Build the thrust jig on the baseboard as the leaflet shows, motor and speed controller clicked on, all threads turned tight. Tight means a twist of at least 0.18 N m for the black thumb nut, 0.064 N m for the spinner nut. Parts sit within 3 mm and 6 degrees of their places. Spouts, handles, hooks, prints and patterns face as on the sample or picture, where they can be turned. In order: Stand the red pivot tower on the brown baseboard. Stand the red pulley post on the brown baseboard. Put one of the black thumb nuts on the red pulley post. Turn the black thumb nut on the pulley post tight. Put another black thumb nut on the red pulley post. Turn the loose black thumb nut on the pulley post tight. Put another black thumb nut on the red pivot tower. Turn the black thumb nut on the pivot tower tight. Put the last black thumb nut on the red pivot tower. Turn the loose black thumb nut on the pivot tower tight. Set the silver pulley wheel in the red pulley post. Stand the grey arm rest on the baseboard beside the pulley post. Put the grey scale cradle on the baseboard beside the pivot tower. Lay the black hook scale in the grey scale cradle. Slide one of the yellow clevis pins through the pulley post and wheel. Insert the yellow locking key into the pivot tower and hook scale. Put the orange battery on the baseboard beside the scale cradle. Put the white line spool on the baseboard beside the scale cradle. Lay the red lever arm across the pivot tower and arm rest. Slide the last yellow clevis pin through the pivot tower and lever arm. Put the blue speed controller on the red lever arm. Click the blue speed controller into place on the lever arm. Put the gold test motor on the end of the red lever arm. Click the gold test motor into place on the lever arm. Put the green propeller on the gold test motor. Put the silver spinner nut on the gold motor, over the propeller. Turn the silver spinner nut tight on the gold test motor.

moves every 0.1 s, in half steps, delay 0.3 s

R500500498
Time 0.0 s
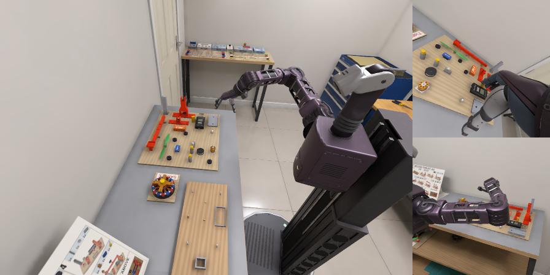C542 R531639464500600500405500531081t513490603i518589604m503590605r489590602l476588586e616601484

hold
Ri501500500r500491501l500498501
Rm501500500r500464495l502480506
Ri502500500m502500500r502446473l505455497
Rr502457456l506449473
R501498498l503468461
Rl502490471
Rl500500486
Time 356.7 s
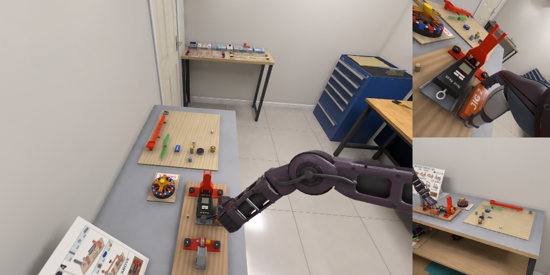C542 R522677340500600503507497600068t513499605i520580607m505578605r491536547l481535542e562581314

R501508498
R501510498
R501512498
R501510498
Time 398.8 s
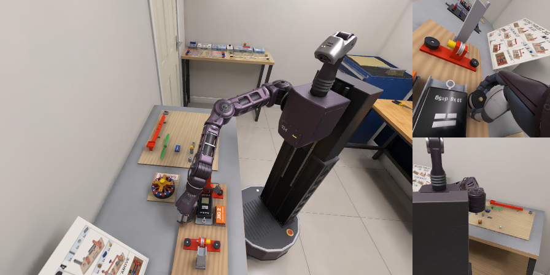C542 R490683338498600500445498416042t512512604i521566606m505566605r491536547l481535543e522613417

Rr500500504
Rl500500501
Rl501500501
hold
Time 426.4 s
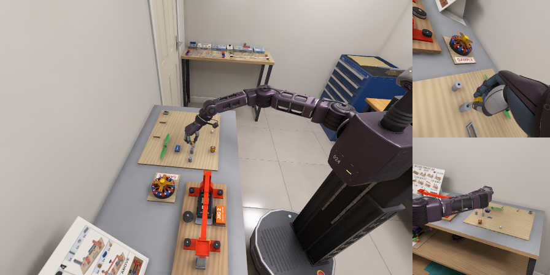C542 R489667428498600501410499456007t513528604i520546605m506550605r492535549l482534543e574611451

R543462442530480521500
R544468444528480522500
R543474448528478522500
R543476450527478524500
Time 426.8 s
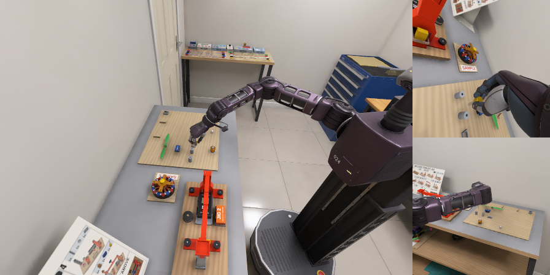C542 R496659418485597519416498446007t513528604i520546605m506550605r492536547l482535542e577603455

R544478452525478525500
R544482452523478525500
R542486454523478525500
R542488454523478527500
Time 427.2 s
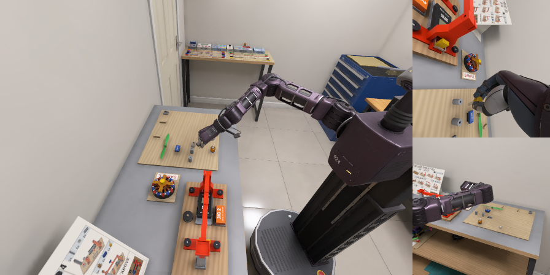C542 R503653409466588533425496434007t513528604i520546605m506550605r492536547l482535542e579600458

R541490457521478528500
R540494455520478530500e495506495
R539496457518478531500
R538498455518478531500
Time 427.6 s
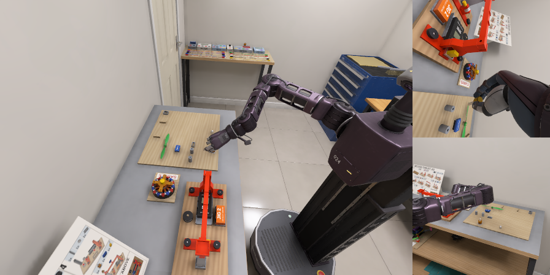C542 R511650400446574539437495423007t513528604i520546605m506550605r492536547l482535542e580601458

R538500455516476531500
R534502456516476531500
R532506457514478532500
R531508453512478532500
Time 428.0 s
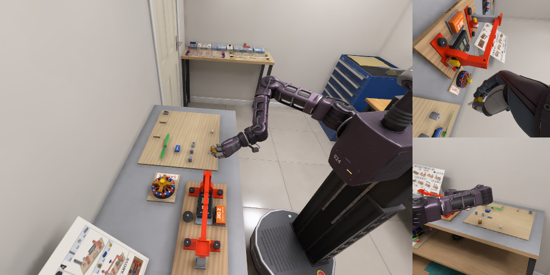C542 R518649392426556538451494413007t513528604i520546605m506550605r492536547l482535542e579603457

R533508450510476532500
R529510450508476533500e486534479
R526512448506476533500e485536475
R523514445506476533500e492554477
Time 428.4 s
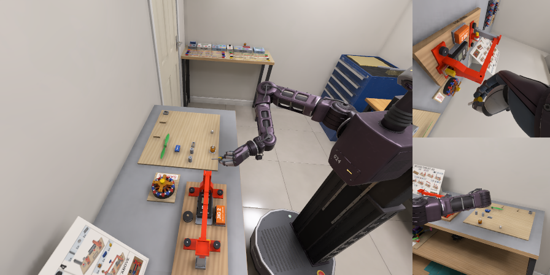C542 R523649383411535529466493406007t513528604i520546605m506550605r492536547l482535542e577608454

R519514444504478534500t502512496r500501500
R513516445504480532500
R496512460501484522500e498536484
R480508478501490512500t501510497i499496498m499494498e502524493
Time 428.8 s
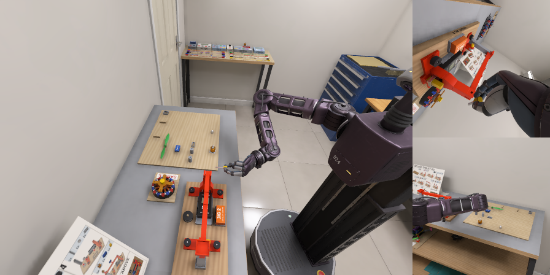C542 R528651372402513515484491402007t513528604i520546605m506550605r492536547l482535542e574616450

R480502493t501508498i499497499m499495499e504512501
R491498498e502504500
Rm500495498e500498500
Ri499496498
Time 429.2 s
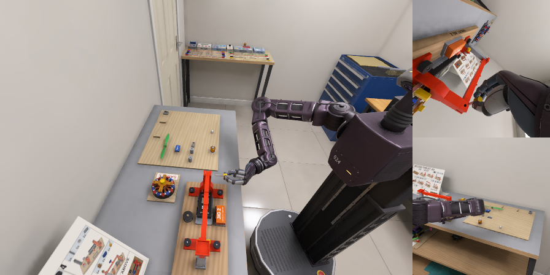C542 R526653365400500506494491401007t514528604i520546605m505550605r492536547l482535542e573624446

hold
hold
hold
hold
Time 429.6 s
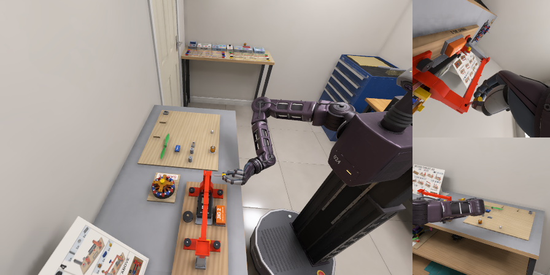C542 R526653365400500506494491401007t514528605i520546605m505550606r492536547l482535542e573624446

R502500500
Rt499508497l500500501
hold
hold
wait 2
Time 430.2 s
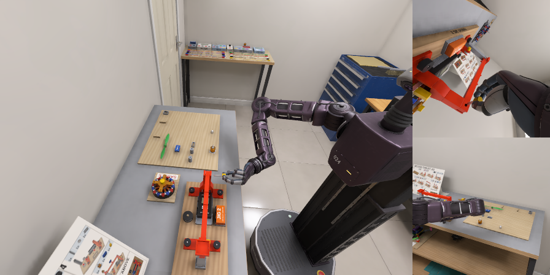C542 R526653365400500506494491401007t514528604i520546605m506550606r492536547l482535543e573624446

hold
R498500499500502502500
R495502497
R493504498500504502500
R494504500500504502500
R494502500
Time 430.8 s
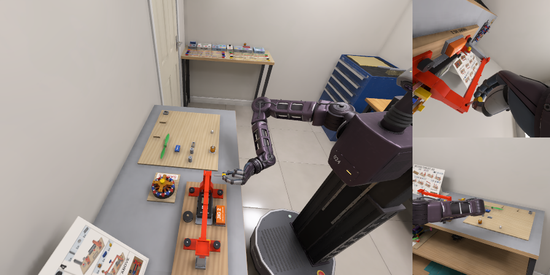C542 R525653365400499506494491401007t513528604i520546605m506550606r492536547l481535543e573625446

R496500499500500502500
R495498497
R496498499
R496498499i499498500
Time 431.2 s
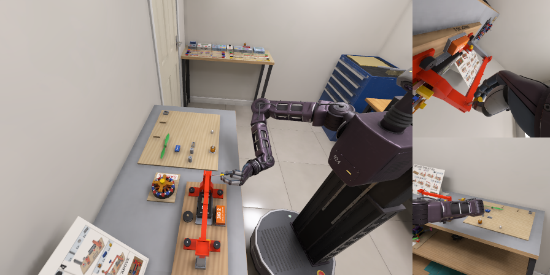C542 R524654365400498509492491401007t513528604i520546605m506550606r492536547l481535543e573625445

R494500500t500509498i499497500m499494497
Rt500510497i499496499m499493497
R494500500t500511496i499495498
Rm500493497l500500499
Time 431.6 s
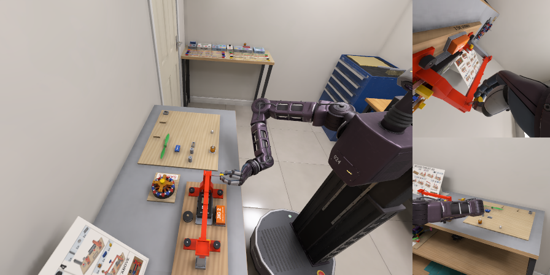C542 R523654365400498508492491401007t513528604i520546605m506550606r492536547l481535543e573625445

Ri499498499
Rt499511497
hold
hold
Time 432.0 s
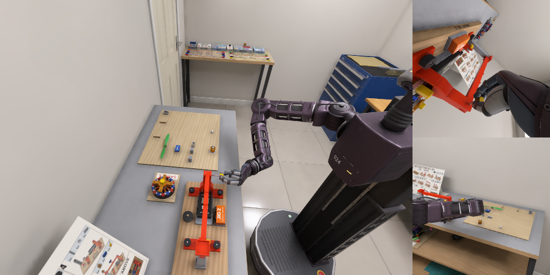C542 R523654365400498508492491401005t514529604i520544605m505549605r492536547l481535543e573625445

R504500499
R510500500
R510500498
R508498498
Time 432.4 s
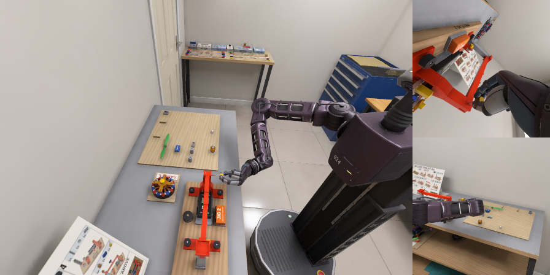C542 R523654365400498508492491401005t514529604i520545605m505550605r492537547l481535542e573625445

hold
Rt498510496m500492496
hold
R503500497
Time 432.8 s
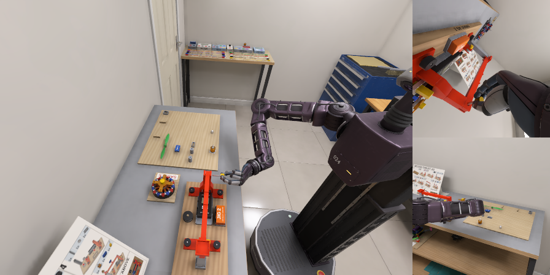C542 R524654365400498508492491401005t514529604i520545605m505550606r492537547l481535542e573626445

R508500498
R510500498
hold
hold
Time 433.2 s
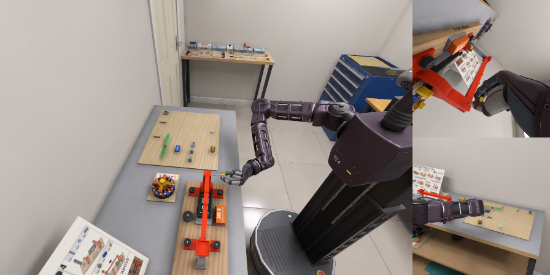C542 R524654365400498508492491401006t513529604i520545605m505550605r492537547l481535542e573626445

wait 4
R498498499
R495500497
R493500498
R493500498
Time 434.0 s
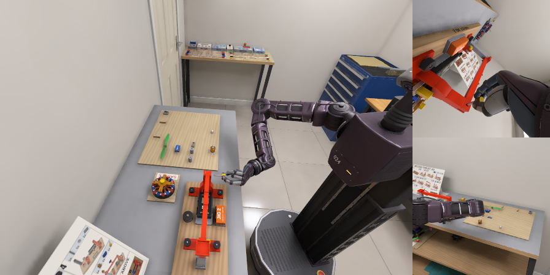C542 R525654365400498508492491401006t513529604i520545605m505550605r492537547l481535542e573626445

R495498497
R496498499
R496498499500502500500
R494500500t497510497i500498499
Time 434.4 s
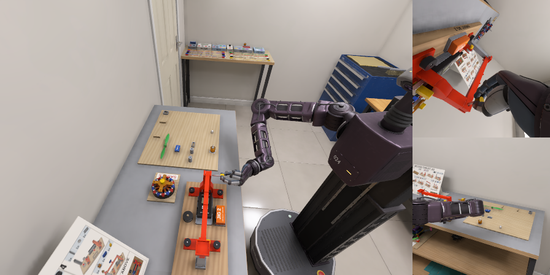C542 R523654365400498508492491401006t513529604i520545605m505550605r492537547l481535542e573626445

R496500499
R494500500
hold
Rt500511497i500500501
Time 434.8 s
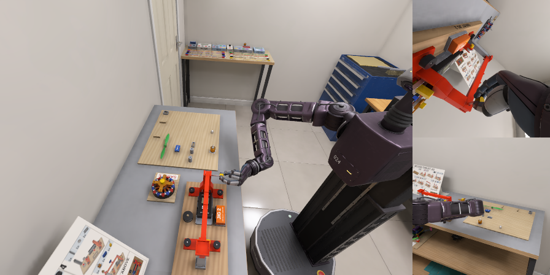C542 R523654365400498509491491401006t512529604i520544604m505550605r492537547l481535542e573626445

R494500500
hold
hold
R501500498
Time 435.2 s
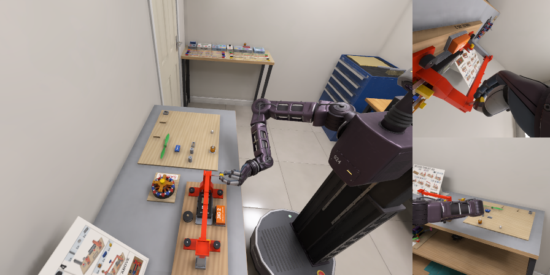C542 R522654365400498509491491401006t511529604i520544605m505550605r492537547l481535542e573626445

R508500498
Ri499499499m500491496
hold
hold
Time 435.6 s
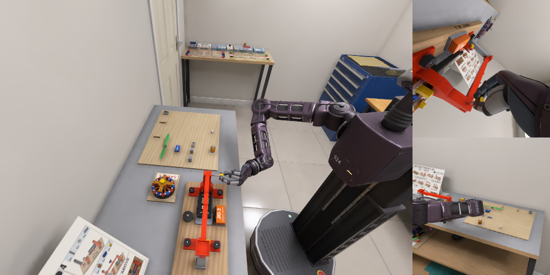C542 R523654365400498509491491401006t512529604i520545605m505550605r492537547l481535542e573626445

hold
hold
R503500497
hold
hold
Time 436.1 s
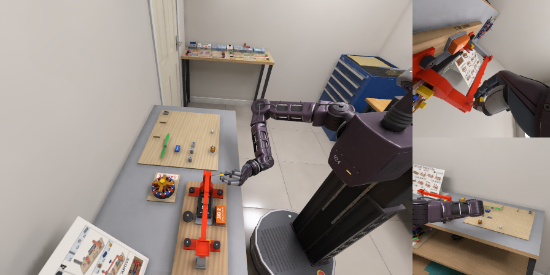C542 R523654365400498509491491401006t512529604i520545605m506550605r492537547l481535542e573626445

hold
R506498499t501510496m499491496
R510498498
hold
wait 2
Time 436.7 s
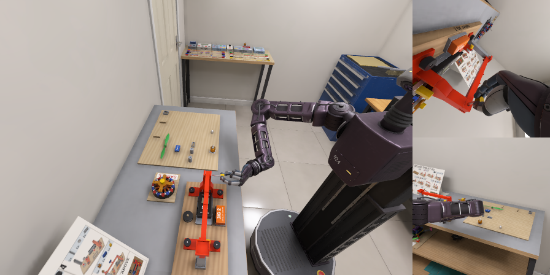C542 R524654365400498509491491401006t512529604i520545605m506550605r492537547l481535542e573626445

hold
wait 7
R497500503500496500500
R493500504e500486508
R493500504500496500500e500486508
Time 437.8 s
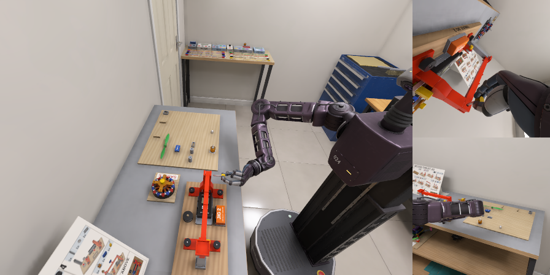C542 R524654365400498509491491401006t513529604i520545605m505550605r492537547l481535542e573627445

R496498499
R496498499
R496498499
R494498500
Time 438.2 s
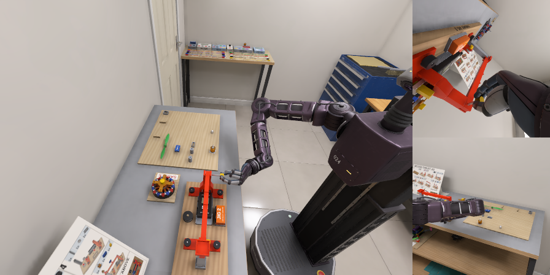C542 R523654366400498507494491401006t513529604i520545605m505550605r492537547l481535542e573625445

R494500500
R494500500
hold
hold
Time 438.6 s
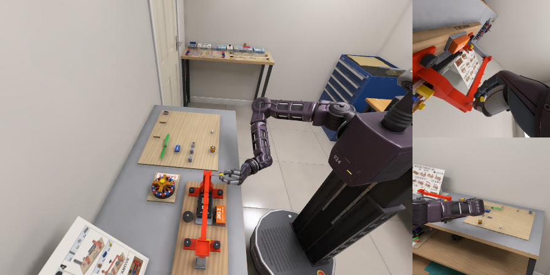C542 R522654366400498506494491401006t513529604i520545605m505550605r492537547l481535542e573625446

hold
hold
R500500500
R506500500t499509498m499491496
R508500498
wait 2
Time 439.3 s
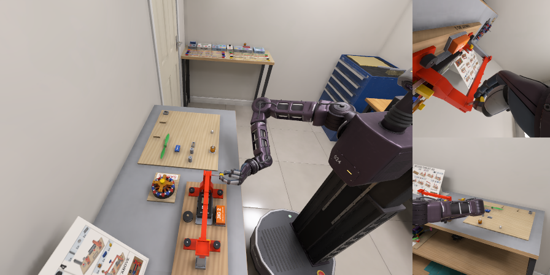C542 R523654366400498506494491401006t513529604i520545605m505550605r492537547l481535542e573625446

hold
hold
R506500499
R508500500
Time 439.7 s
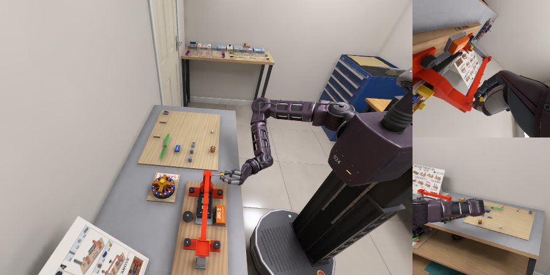C542 R523654366400498507494491401006t513529604i520545605m504550605r492537547l481535542e573625446

R508498498
hold
hold
R502500500
R502500500
